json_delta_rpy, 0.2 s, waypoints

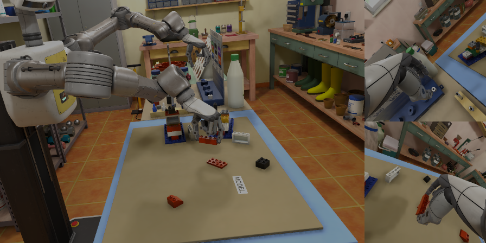R 661 -259 84, 0 0 -100, 86 -51 0, 39, tips 12 12 134, 16 86 135, 7 48 67, -11 47 60. L 684 272 228, 0 0 -100, -98 21 0, 44, tips 14 -21 134, 26 -81 135, 7 -81 135, -11 -44 71. Base. Camera 575 -1170 520, 0 93 -37, 99 -4 -9

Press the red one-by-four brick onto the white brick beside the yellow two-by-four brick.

{"right": {"position": {"x": 17.6, "y": 48.9, "z": 3.0}, "rotation": {"roll": -0.1, "pitch": -0.4, "yaw": 5.0}, "grip": 0.22, "thumb": {"thumb_x": 0.0, "thumb_y": 22.0, "thumb_z": -3.0}, "index": {"index_x": 1.8, "index_y": -21.3, "index_z": -3.0}, "middle": {"middle_x": 0.0, "middle_y": 0.0, "middle_z": -0.1}, "ring": {"ring_x": 0.0, "ring_y": 0.1, "ring_z": 0.0}}, "left": {"position": {"x": -0.2, "y": 0.0, "z": -0.4}, "rotation": {"roll": -0.1, "pitch": 0.0, "yaw": 0.0}, "thumb": {"thumb_x": -0.3, "thumb_y": 0.7, "thumb_z": 0.0}, "index": {"index_x": 0.3, "index_y": -0.6, "index_z": 0.0}, "ring": {"ring_x": 0.0, "ring_y": -0.3, "ring_z": -0.7}}, "base": {"forward": -0.1, "left": -0.1, "turn_left": 0.0}}
